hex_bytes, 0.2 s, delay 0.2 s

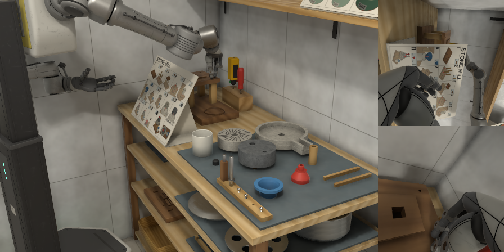R 91 553 1997, 0 100 0, 31 0 95, 5, tips 17 39 135, 26 59 136, 7 62 136, -11 45 66. L -390 485 1818, 70 -49 -52, -71 -53 -46, 104, tips 9 10 133, 25 -112 135, 6 -113 135, -11 -113 131. Base. Camera 1520, -1 37 93, 100 3 0

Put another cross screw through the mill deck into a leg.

7F17DB72480280280ECAC8008008008008008008008008008007F980F800800800800800800000800800800800800800800800800800800800800800800
